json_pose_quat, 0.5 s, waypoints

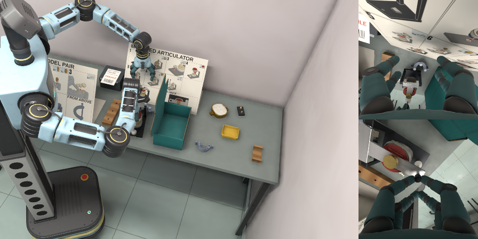R 421 -38 946, -7 0 -100, 15 -99 -1, 7, tips 19 -12 130, 19 11 131, -19 6 130, -19 -4 131. L 535 192 991, 1 -1 -100, 98 -20 1, 72, tips 19 44 131, 19 -45 131, -19 -45 131, -19 44 131. Base. Camera 264 -1050 2193, 24 59 -77, 96 -28 8
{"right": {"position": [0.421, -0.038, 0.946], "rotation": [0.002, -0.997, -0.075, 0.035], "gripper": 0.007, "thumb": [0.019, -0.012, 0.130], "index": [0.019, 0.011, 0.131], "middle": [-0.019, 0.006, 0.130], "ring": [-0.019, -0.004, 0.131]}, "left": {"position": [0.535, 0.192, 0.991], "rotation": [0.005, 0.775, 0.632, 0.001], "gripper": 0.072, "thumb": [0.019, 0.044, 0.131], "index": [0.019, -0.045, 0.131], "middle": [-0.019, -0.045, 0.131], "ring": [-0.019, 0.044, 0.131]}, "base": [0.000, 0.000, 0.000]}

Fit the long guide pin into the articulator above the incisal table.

{"right": {"position": [0.420, -0.037, 0.938], "rotation": [0.003, -0.997, -0.075, 0.034], "gripper": 0.000, "thumb": [0.019, 0.005, 0.122], "index": [0.019, -0.016, 0.115], "middle": [-0.019, -0.019, 0.114], "ring": [-0.019, 0.022, 0.113]}, "left": {"index": [0.019, -0.044, 0.131], "middle": [-0.019, -0.044, 0.131]}}
